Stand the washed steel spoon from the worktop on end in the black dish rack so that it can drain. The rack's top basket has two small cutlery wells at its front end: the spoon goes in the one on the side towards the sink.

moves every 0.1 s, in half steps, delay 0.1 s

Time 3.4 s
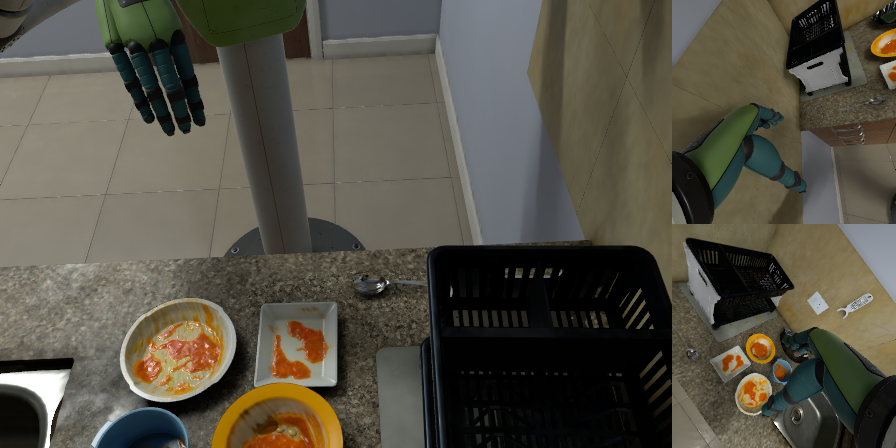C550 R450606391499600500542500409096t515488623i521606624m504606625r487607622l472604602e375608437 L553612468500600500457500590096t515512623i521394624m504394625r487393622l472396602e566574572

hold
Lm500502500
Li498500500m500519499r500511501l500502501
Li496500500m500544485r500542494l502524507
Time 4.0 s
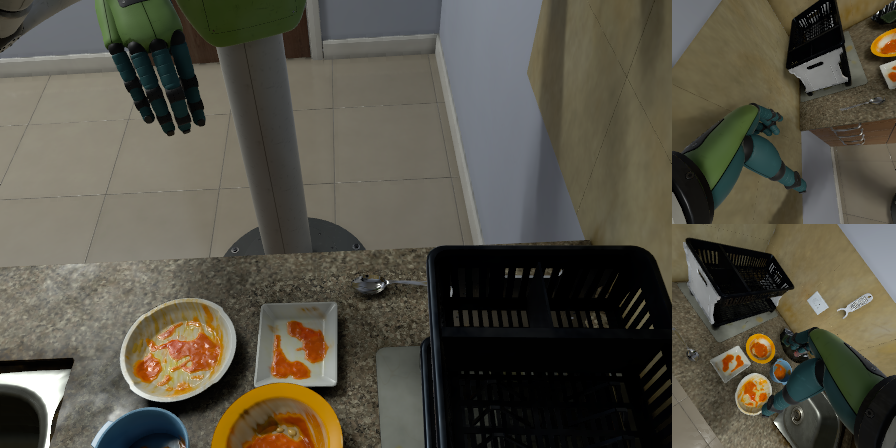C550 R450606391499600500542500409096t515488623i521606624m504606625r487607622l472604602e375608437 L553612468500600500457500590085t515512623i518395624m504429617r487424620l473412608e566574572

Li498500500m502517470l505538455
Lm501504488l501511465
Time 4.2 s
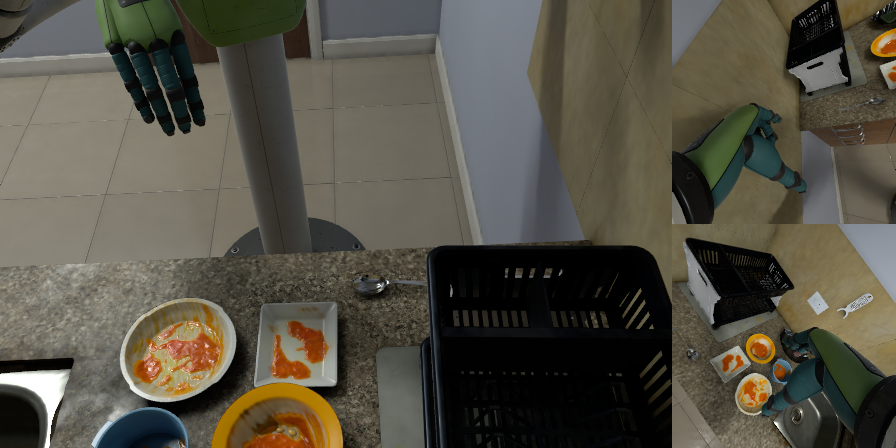C550 R450606391499600500542500409096t515488623i521606624m504606625r487607622l472604602e375608437 L553612468500600500457500590072t515512623i516396624m505455585r490460580l478459586e566574572

Lm500501494l500500486
Lm500500495r500500498l501500496
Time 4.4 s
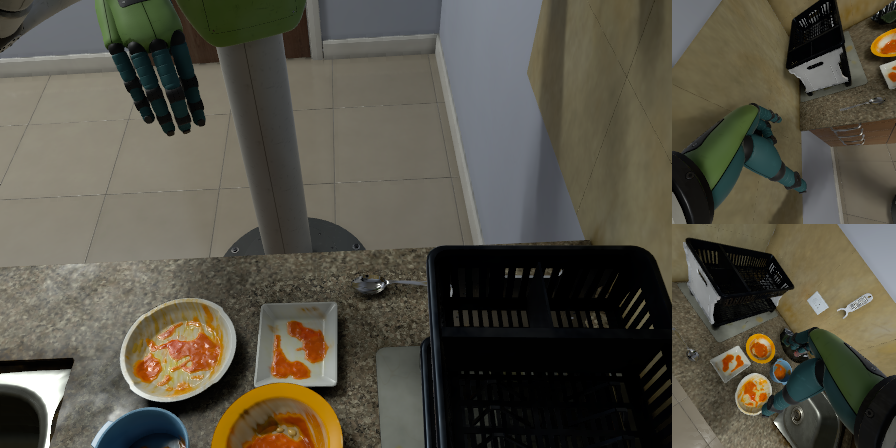C550 R450606391499600500542500409096t515488623i521606624m504606625r487607622l472604602e375608437 L553612468500600500457500590072t515512623i515395624m506456579r490460571l478462564e566574572

Lr500499496l501499497
L500504500500504500500r500500498l501500498
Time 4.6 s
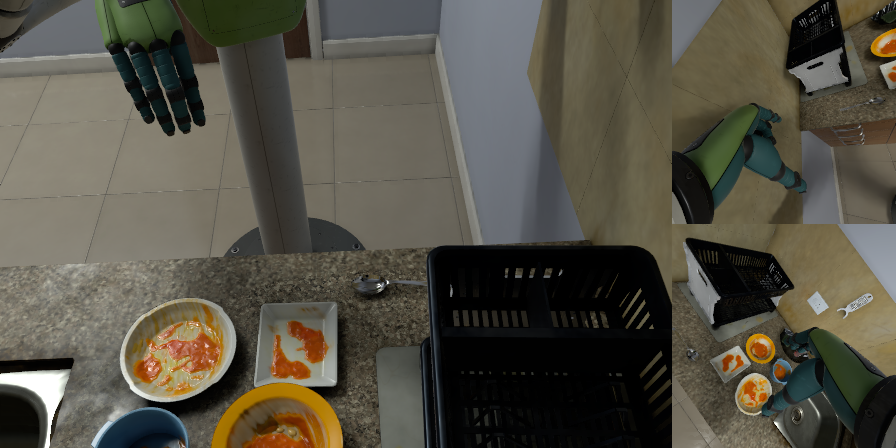C550 R450606391499600500542500409096t515488623i521606624m504606625r487607622l472604602e375608437 L553612468500600500457500590072t515512623i515395624m506456575r490460570l479462562e566574572

L500512500498508499500r500500498l500499499e496500510
L502520501497512501500r500500498l500499499e494496517
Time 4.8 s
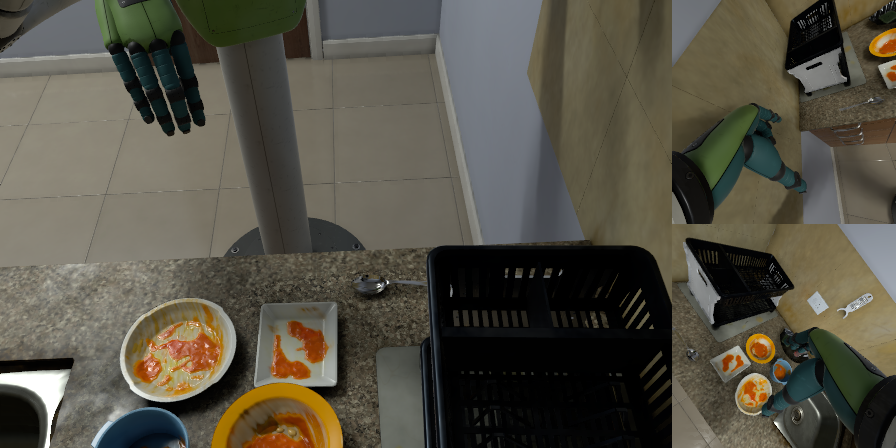C550 R450607391499600500542500409096t515488623i521606624m504606625r487607622l472604602e375608437 L553614468500600500459500591072t515512623i515394624m506456574r490460568l479462561e566574573

L501524503494516501500e494498522
L500530504493520500500e495502527
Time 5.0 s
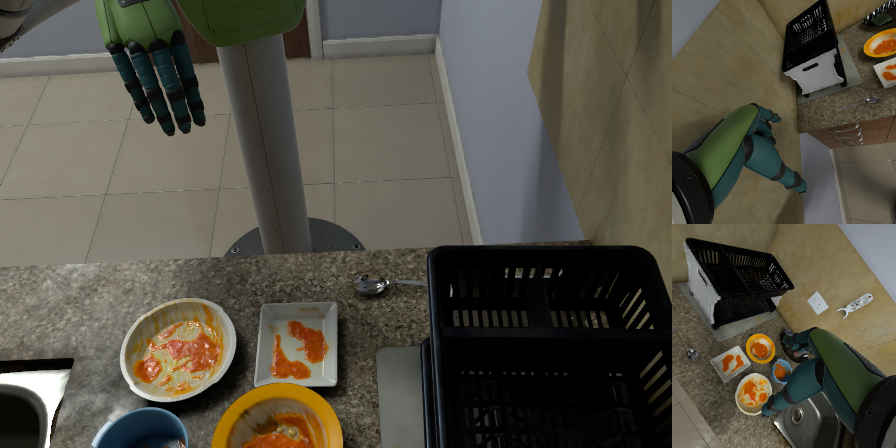C550 R450606391500600500542500409096t515488623i521606624m504606625r487607622l472604602e375608437 L553615468499600499463501593072t515512623i515394624m506456574r490460566l479461560e565574574

L500534507490524501500e493502531
L499538509487524502500e491504537
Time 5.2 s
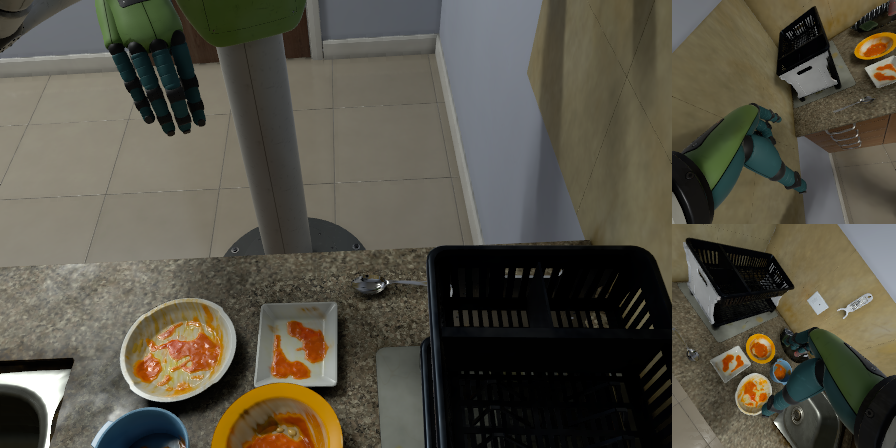C550 R450607391500600500542500409096t515488623i521606624m504606625r487607622l472604602e375608437 L553619468499600496471504596072t515512623i515394624m506456574r490460566l479461560e565574577

L501540510483524501500e490506539
L501538510480524502500e491508541
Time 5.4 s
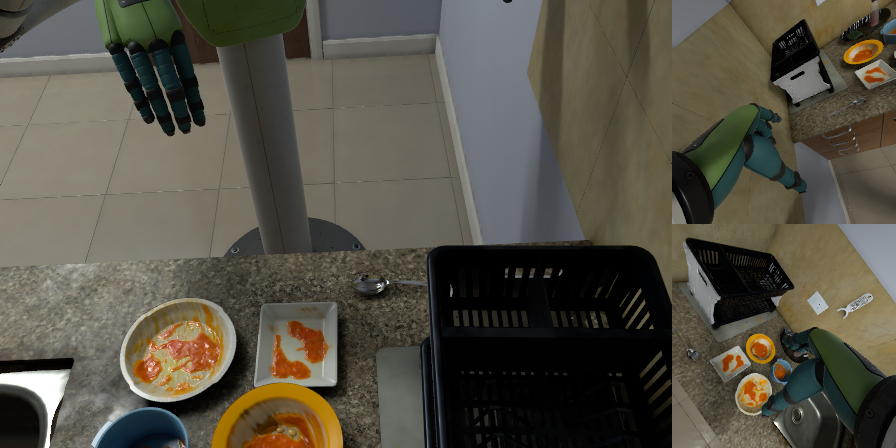C550 R450606391500600500542500409096t515488623i521606624m504606625r487607622l472604602e375609437 L553624469498599489482510598072t515512623i515394624m506456574r490460566l479461560e563574583

L502536513476522501500e489510545
L502532515474520500500e489512545
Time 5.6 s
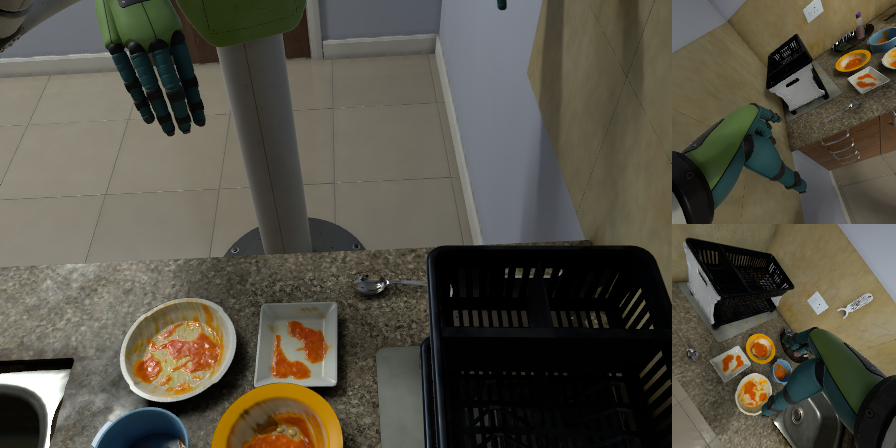C550 R450607391500600500542500409096t515488623i521606624m504606625r487607622l472604602e375609437 L552627470496598483489517598072t515512623i515394624m506456574r490460566l479461560e563575585

L504528517471516501500e489514545
L504522517468510502500e490516543
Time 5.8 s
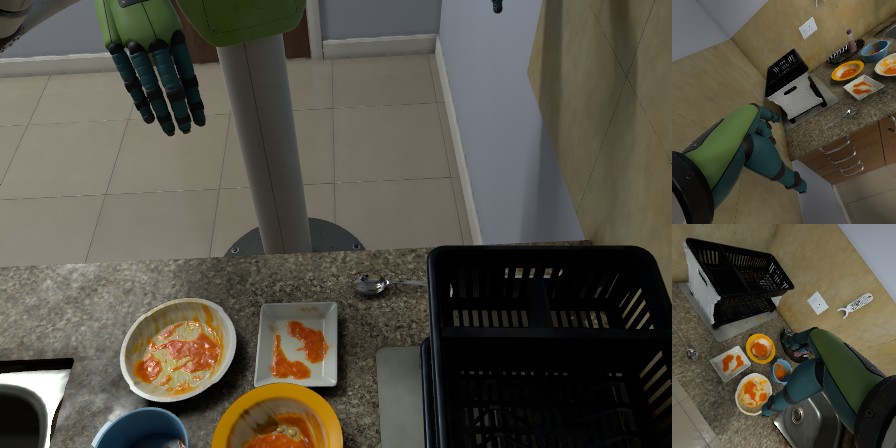C550 R450606391500600500542500409096t515488623i521606624m504606625r487607622l472604602e375609437 L553630471495596473496526596072t515512623i515394624m506456574r490460566l479461560e562576590

L506518518469506500500e491518541
L506514518471502498500e491518537
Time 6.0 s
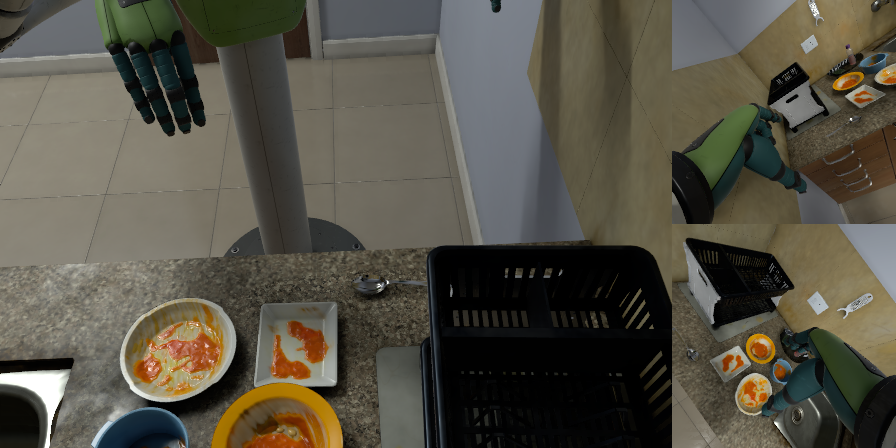C550 R450606391500600500542500409096t515488623i521606624m504606625r487607622l472604602e375609437 L553633473493591460499540591072t515512623i515394624m506456574r490460566l479461560e560579597

L508510517471500498500e491518534
L509506515475498499500
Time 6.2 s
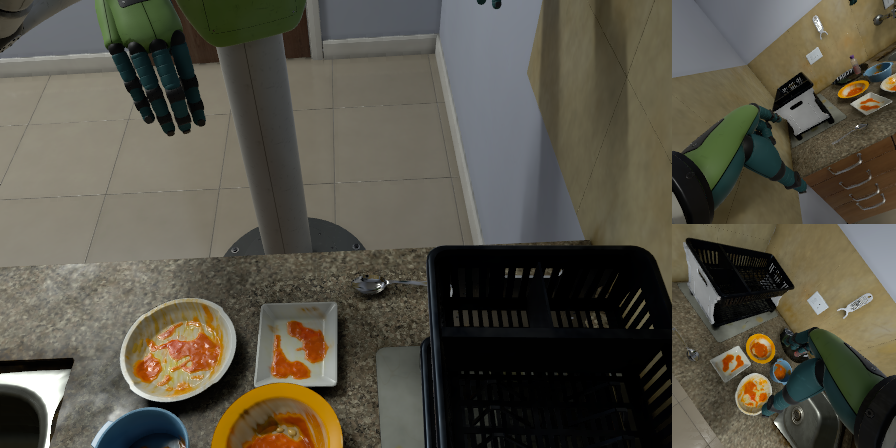C550 R450607391500600500542500409096t515488623i521606624m504606625r487607622l472604602e375609437 L553634474493587452499548588072t515512623i515394624m506456574r490460566l479461560e560580599

L510504514478494498500
L507502511482494498500
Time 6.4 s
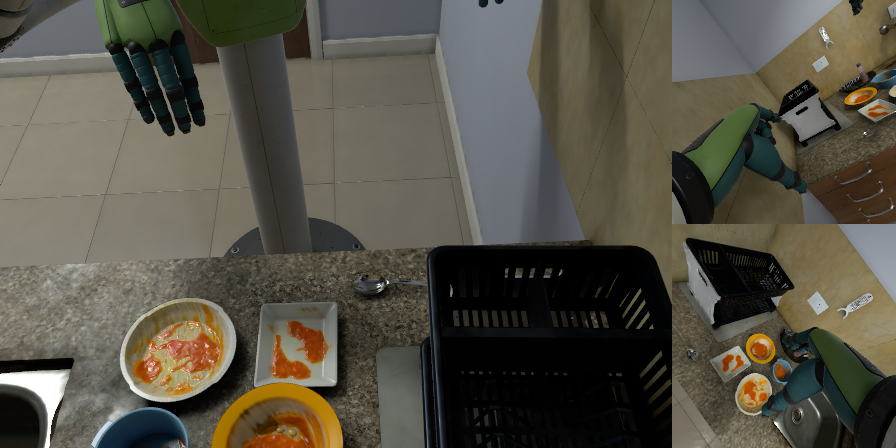C550 R450606391500600500542500409096t515488623i521606624m504606625r487607622l472604602e375609437 L555634475494583444498556583072t515512623i515394624m506456574r490460566l479461560e559582602

L505502508489496498500
L502502504494498499500
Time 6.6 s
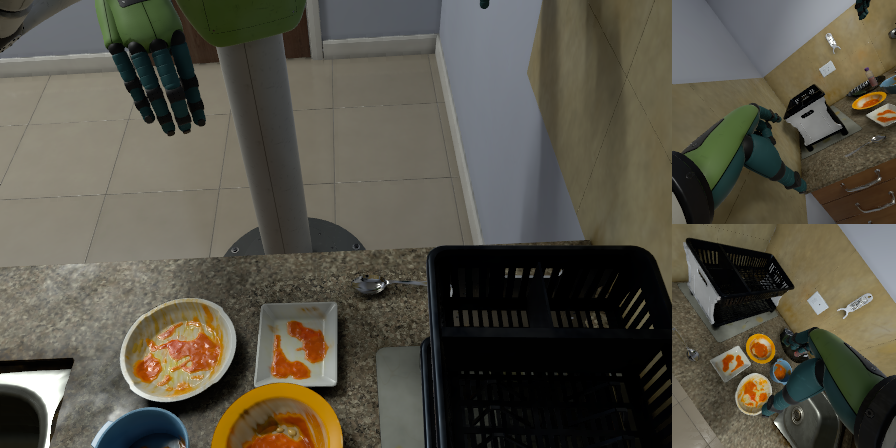C550 R450606391500600500542500409096t515488623i521606624m504606625r487607622l472604602e375609437 L555634476496579439497561579072t515512623i515394624m506456574r490460566l479461560e558584605

L502500501
hold
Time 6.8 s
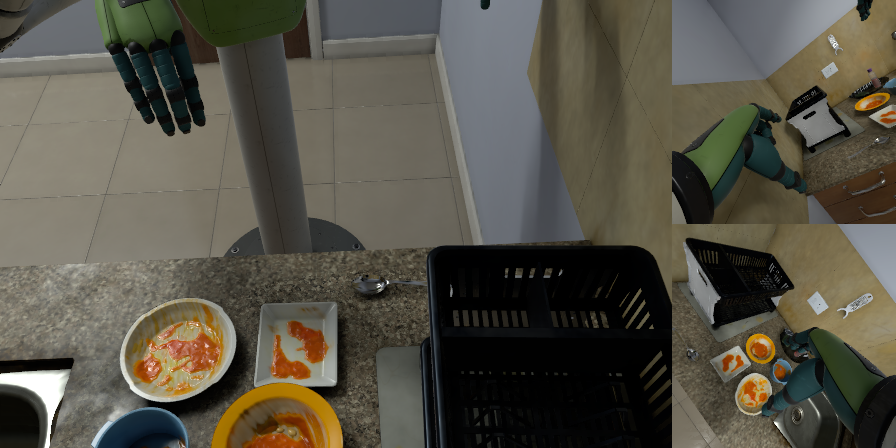C550 R450607391499600500542500409096t515488623i521606624m504606625r487607622l472604602e375609437 L556634477497578437497563578072t515512623i515394624m506456574r490460566l479461560e558585605

hold
hold
L494520494506510499500t500496501i500504501
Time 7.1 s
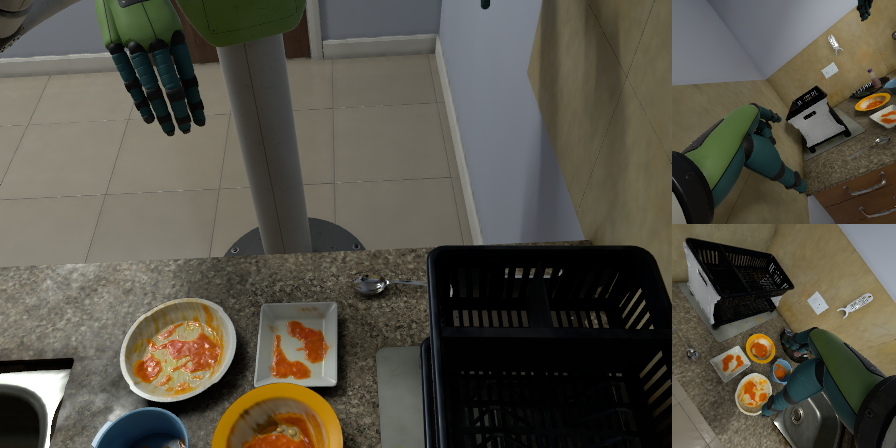C550 R450606391499600500542500409096t515488623i521606624m504606625r487607622l472604602e375608437 L556634477497578437497563578072t515512623i515394624m506456574r490460566l479461560e558585606

L487540487510520499500t500490501i500509501
L482556480514526500500t500489501i500511501
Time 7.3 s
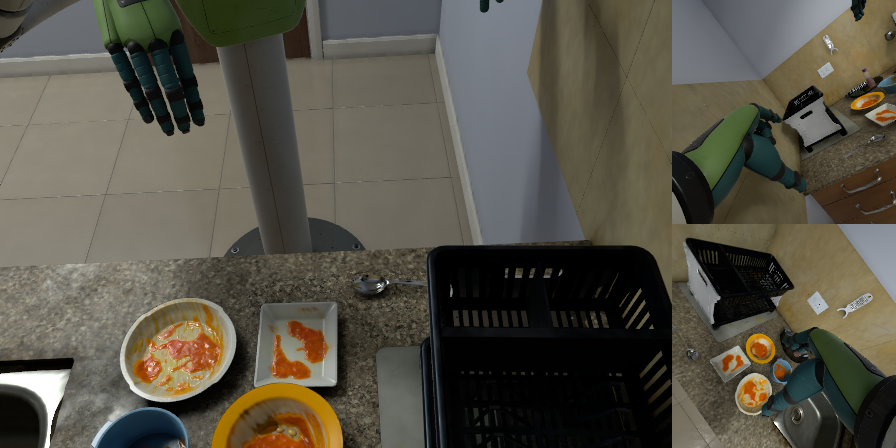C550 R450606391500600500542500409096t515488623i521606624m504606625r487607622l472604602e375608437 L555637476494580440501560580068t515510624i515397625m506456574r490460566l479461560e560587605

L480562476517530499500t500489500i500513496
L476570471520530498500t500490495i500513489
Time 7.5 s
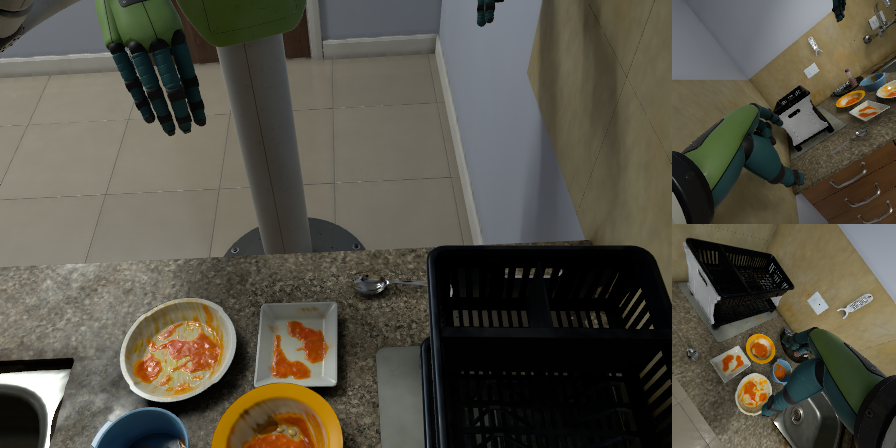C550 R450606391499600500542500409096t515488623i521606624m504606625r487607622l472604602e375608437 L552643474489583445509556582056t515502624i515406625m506456574r490460566l479461560e567597603

L505502503500500500500t500488488i501514483
Lt501488483i501511487
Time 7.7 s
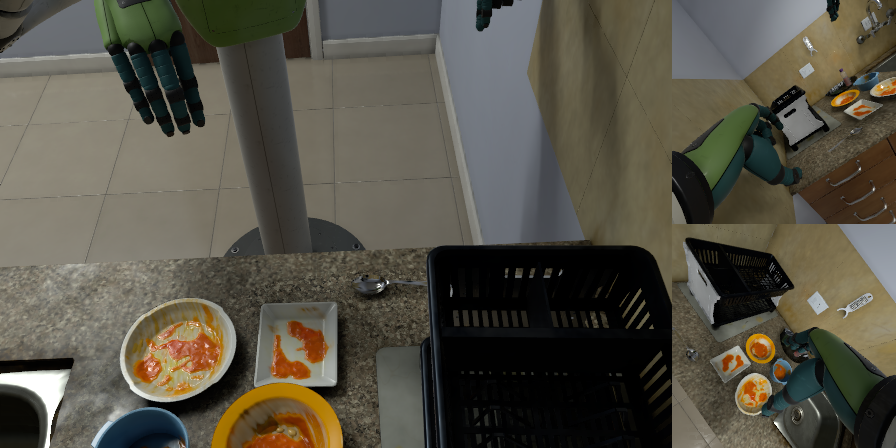C550 R450607391500600500542500409096t515488623i521606624m504606625r487607622l472604602e375608437 L552644474488583445510556582039t515492620i516419614m506456574r490460566l479461560e569601602

R502500501 Lt501491487i501510494
Lt501489493i501510499
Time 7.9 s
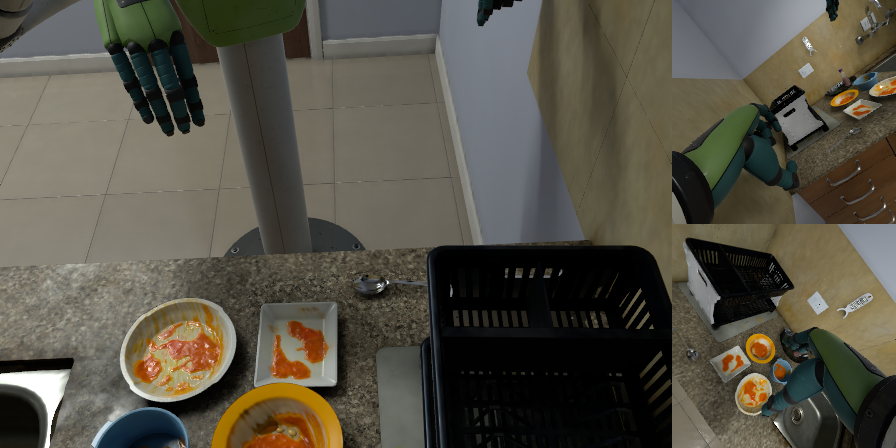C550 R450607391500600500542500409096t515488623i521606624m504606625r487607622l472604602e375608437 L552644474488583445510556582029t517485609i517425608m506456574r490460566l479461560e570602602

Lt500490498i500505500
Lt500495499i500504499
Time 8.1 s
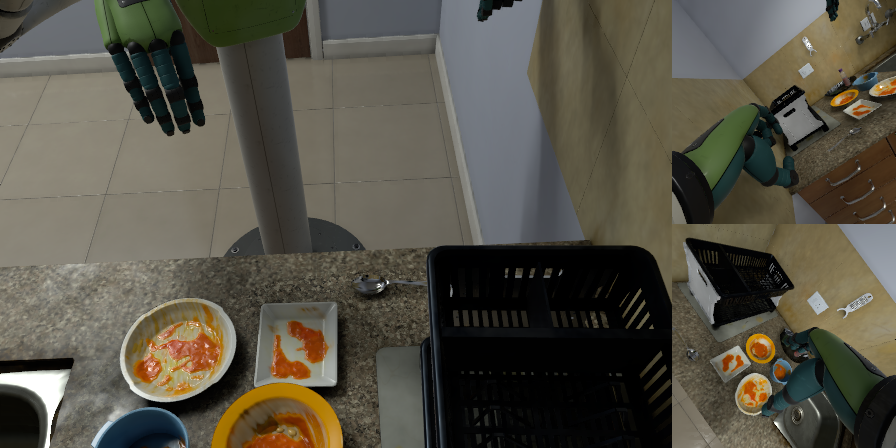C550 R450607391500600500542500409096t515488623i521606624m504606625r487607622l472604602e375608437 L552644474488583446510556582022t517480607i517430608m506456574r490460566l479461560e570602602

Li500502500
hold
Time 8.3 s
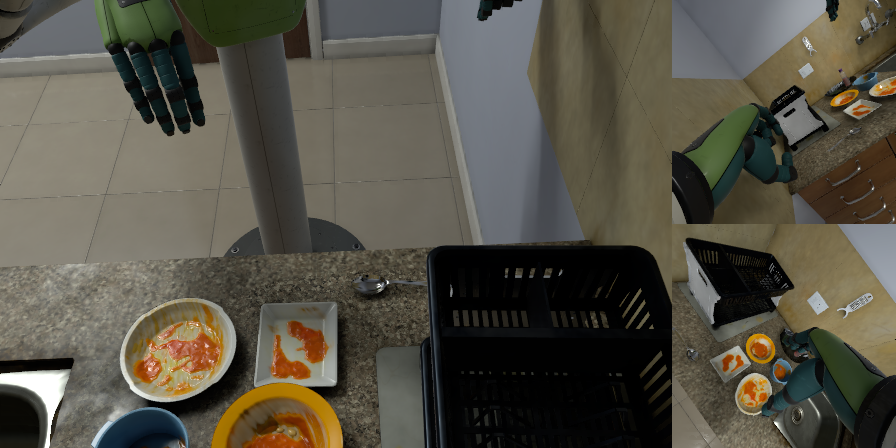C550 R450607391500600500542500409096t515488623i521606624m504606625r487607622l472604602e375609437 L552644474488583446510556582017t517476606i517431608m506456574r490460566l479461560e570602602

Lt500498500i500501500
Lt500499500
L502488504497494501500t500495499i501506498m500500498r500500499l500500499
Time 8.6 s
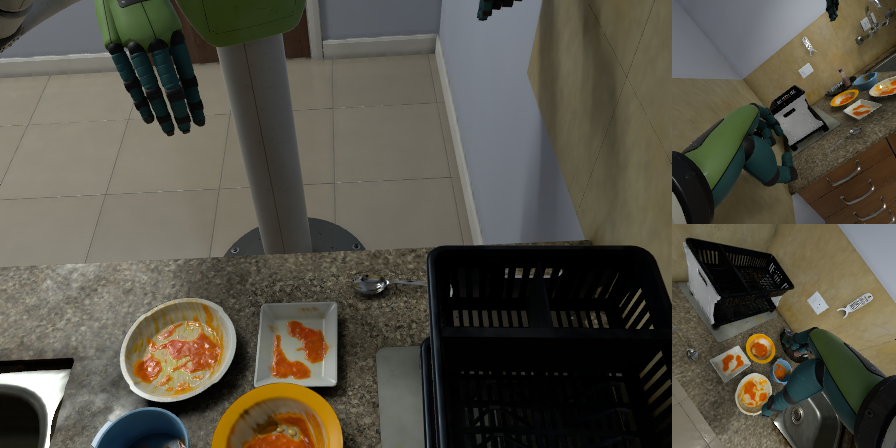C550 R450607391500600500542500409096t515488623i521606624m504606625r487607622l472604602e375609437 L552644474488583446510556582016t517476606i517433608m506456574r490460566l479461560e570602602

L504470509493484500500t500499500i500501500m500500499r499500500l500501500
L500458514490480501500t501495499i501505498m500500499r500500499l500500499
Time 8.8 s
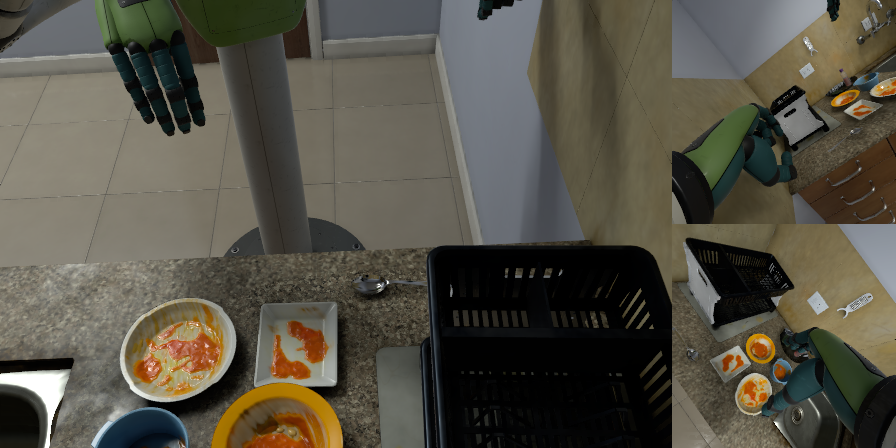C550 R450607391499600500542500409096t515488623i521606624m504606625r487607622l472604602e375609437 L553642474489582444507557582013t517474606i518435607m506457573r490460565l479461559e566594603

L498454515488480500500t501500501i500497501m500500501r500500501l500500501
L501466510491486499500
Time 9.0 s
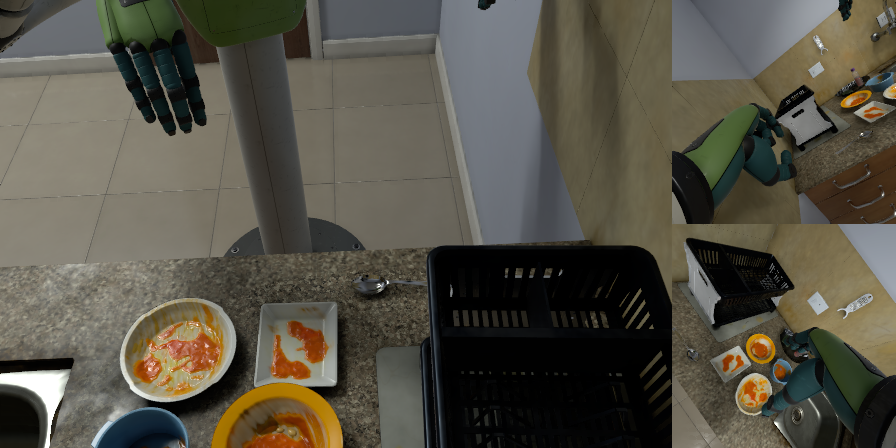C550 R450607391499600500542500409096t515488623i521606624m504606625r487607622l472604602e375608437 L553637476494580440501560580011t517472606i518436607m506457573r490460565l479461559e559584604

L502486504496492500500i499497501
L500498500
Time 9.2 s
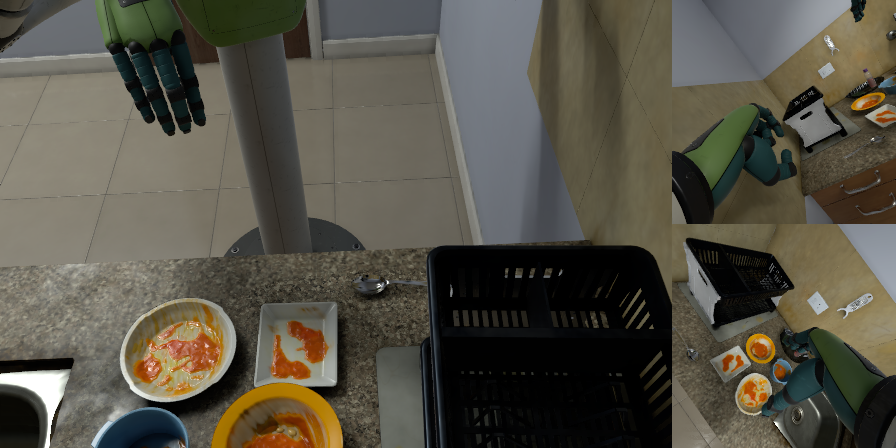C550 R450606391499600500542500409096t515488623i521606624m504606625r487607622l472604602e375608437 L553634476497578438498562578012t518473606i518434608m506457574r490460566l479461560e557580604

L500500500
hold
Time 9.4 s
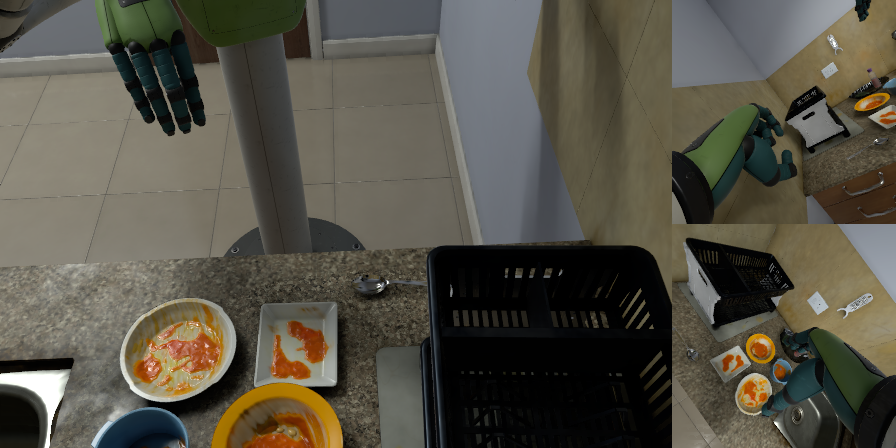C550 R450607391499600500542500409096t515488623i521606624m504606625r487607622l472604602e375608437 L553634476498578437497563578013t518473607i517433608m506457574r490460566l479461560e556579603

Rm500498500
Ri498500500m500481499r500489501l500498501
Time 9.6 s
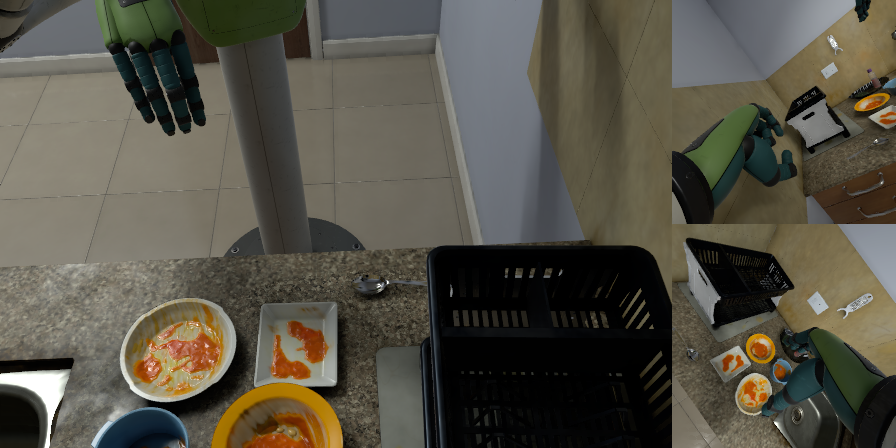C550 R450606391499600500542500409096t515488623i521606624m504606625r487607622l472604602e375609437 L553634477498578437497563578013t518473607i517433608m506457574r490460566l479461560e556579603

Ri496500500m500456485r500458494l502476507
Ri495500500m502445462r502437467l506446496
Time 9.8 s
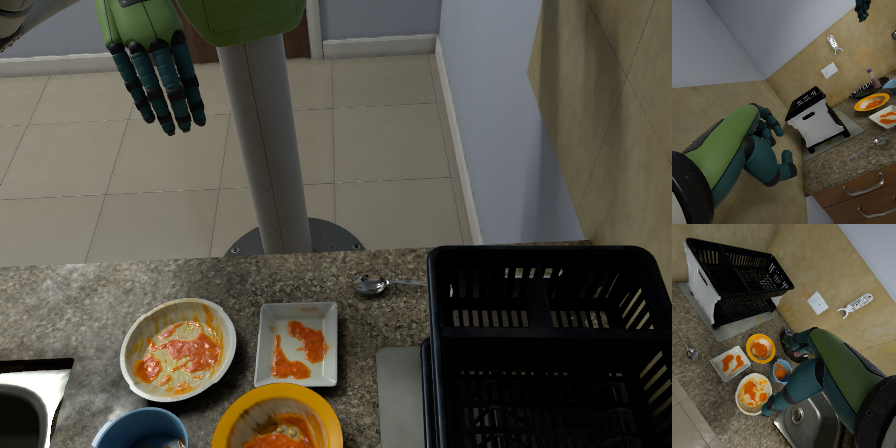C550 R450607391499600500542500409096t515488623i521606624m504600625r487604622l472604603e375609437 L553634477498578437497563578013t518473607i517433608m506457574r490460566l479461560e556579603

Rm502460457r503450448l507439468
Ri498500500m502483470l504464454
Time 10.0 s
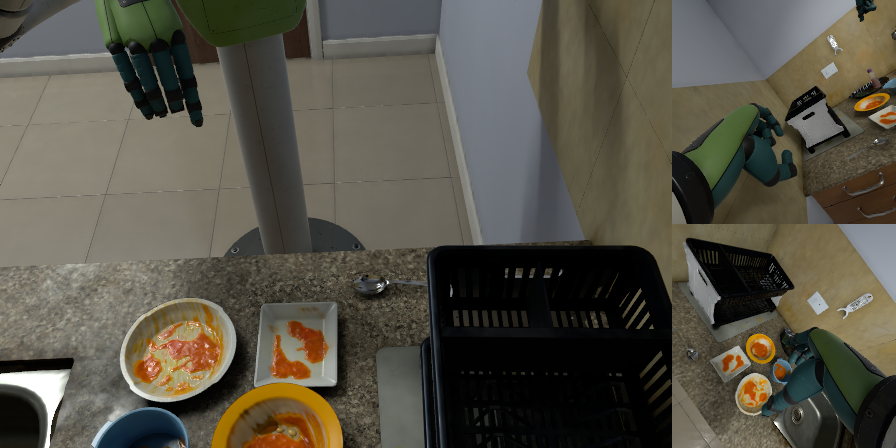C550 R450607391499600500542500409080t515488623i517606624m504560609r488562613l474576609e375609437 L553634477498578437497563578013t518473607i517433608m506457574r490460566l479461560e556579603

Rm501496487l502490464
Rm500499494l500500487
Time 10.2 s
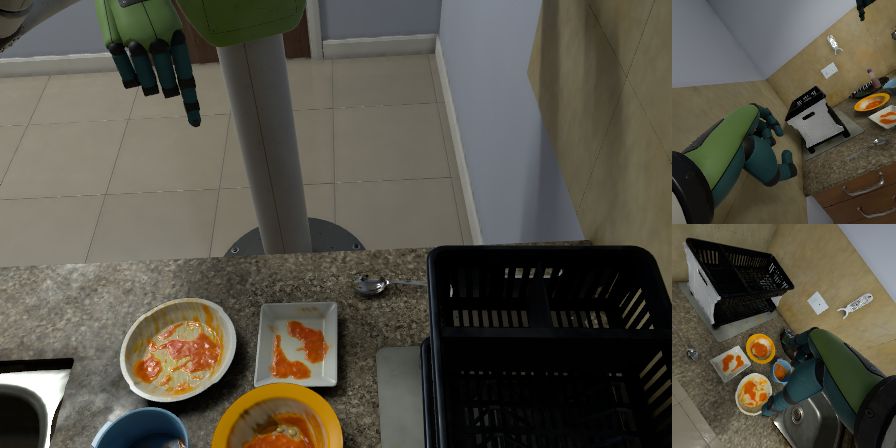C550 R450607391499600500542500409072t515488623i516604624m506544582r490540575l479538576e375609437 L553634477498578437497563578013t518473607i517433608m506457574r490460566l479461560e556579603

Ri500499500m500500495r500501495l500500495
R515516502501502498500t500506501i500494501
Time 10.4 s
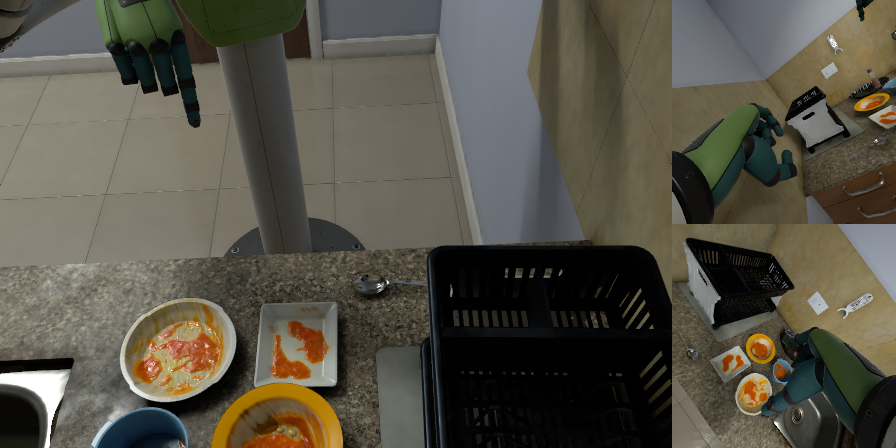C550 R450607391499600500542500409072t515488623i515605624m506544578r490539571l479539562e375609437 L553634477498578437497563578013t518473607i517433608m506457574r490460566l479461560e556579603

R539542505499506497500t500511501i500489501
R559566508500508496500t500512501i500486498
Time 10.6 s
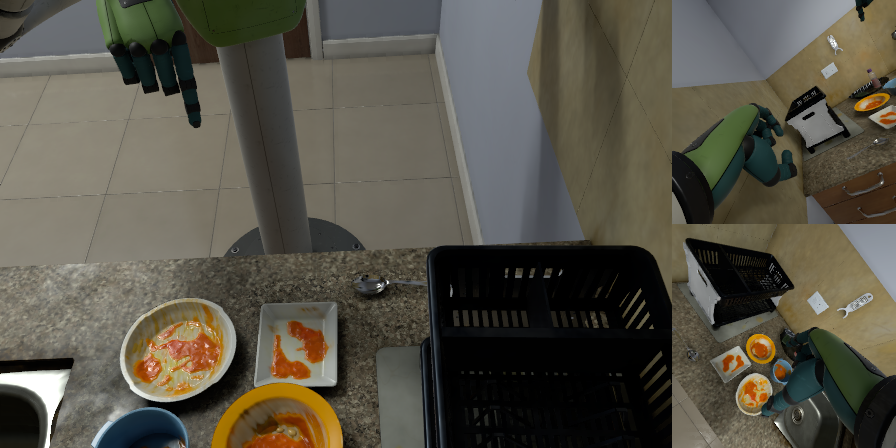C550 R451608391500600501542500409069t515489623i516603624m506544575r490540567l478539561e376609437 L553634477498578437497563578013t518473607i517433608m506457574r490460566l479461560e556579603

R566576511500508496500t500511499i500486492
R568580512501510494500t500510493i500486484
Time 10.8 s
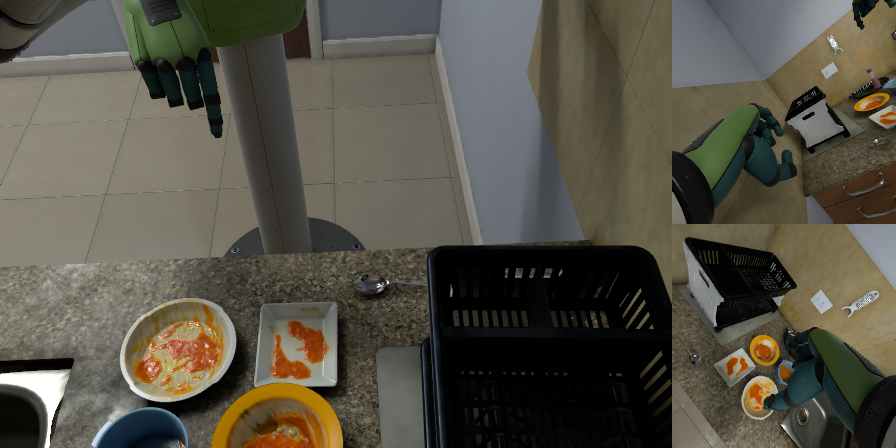C550 R457615392501600500539500408056t515498624i516593625m506544574r490540566l478539560e378613436 L553634477498578437497563578013t518473607i517433608m506457574r490460566l479461560e556579603

R571584511501510494500t500512485i501489485
R574584510500510493500t500511484i501490491e537536493
